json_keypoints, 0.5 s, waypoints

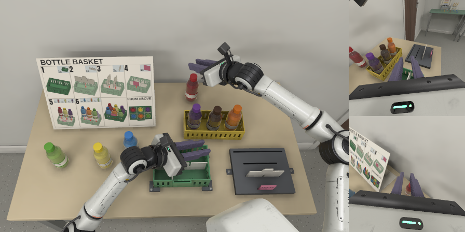R 748 -52 1082, 73 39 -56, 47 -88 -1, 22. L 470 -33 985, 23 -86 -45, -94 -32 12, 26. Base. Camera 112 141 1812, 51 -10 -85, -15 -99 3
{"right": {"points": [660.1, -98.8, 1149.9, 737.8, -33.5, 1082.5, 757.5, -70.9, 1082.3]}, "left": {"points": [441.8, 70.0, 1039.7, 448.1, -40.5, 987.9, 491.7, -25.7, 982.5]}, "base": [0.0, 0.0, 0.000]}

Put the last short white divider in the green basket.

{"right": {"points": [667.8, -102.8, 1152.8, 745.2, -36.1, 1086.3, 765.5, -73.1, 1086.3]}, "left": {"points": [413.6, -120.6, 1001.1, 382.3, -213.7, 928.4, 428.5, -217.3, 927.7]}}
